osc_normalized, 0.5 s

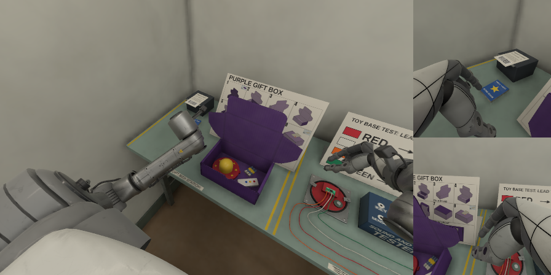R 573 -80 239, 6 57 -82, 99 -11 0, 10, tips 15 32 135, 16 69 135, 7 47 80, -10 44 71. L 604 430 101, 54 -12 -83, -25 -97 -2, 50, tips 11 -6 134, 16 -96 135, 7 -47 80, -11 -43 71. Base. Head 33 46. Camera 122 44 659, 58 38 -72, 54 -84 0

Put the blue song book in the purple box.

[0.001, 0.003, 0.000, 0.000, 0.000, 0.000, 0.80, 0.000, 0.000, 0.000, 0.000, 0.000, 0.000, 0.000, 0.000, 0.000, 0.000, 0.000, 0.000, 0.262, 0.447, -0.211, -0.083, -0.034, 0.133, 0.03, 0.000, 0.000, 0.000, 0.000, 0.000, 0.000, 0.000, 0.000, 0.000, 0.000, 0.000, 0.000, 0.000, 0.000, 0.000, 0.000, 0.000]
